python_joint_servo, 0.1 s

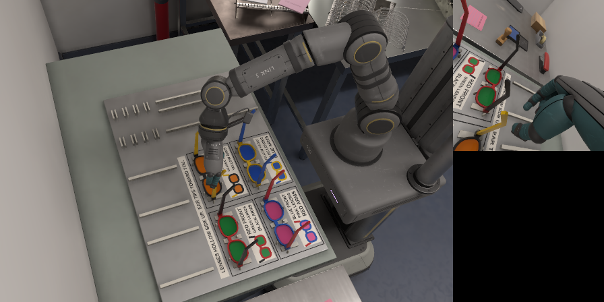R joints 24 21 15 99 -143 -57 83, 496 15 161, 1 0 -100, 41 91 0, 14, tips 12 20 104, 12 58 105, 5 37 61. Torso joints 569. Base. Camera 715 460 1088, -25 -46 -85, -93 35 9
arm.servo_j([0.426, 0.375, 0.253, 1.722, -2.488, -0.994, 1.448])
arm.gripper.move(0.014)
arm.move_thumb(0.012, 0.020, 0.104)
arm.move_index(0.012, 0.058, 0.105)
arm.move_middle(0.005, 0.037, 0.061)
torso.move(0.569)
base.move(0.000, 0.000, 0.000)

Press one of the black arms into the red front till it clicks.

arm.servo_j([0.385, 0.341, 0.281, 1.721, -2.484, -1.007, 1.440])
arm.move_index(0.012, 0.058, 0.104)
arm.move_middle(0.005, 0.037, 0.062)
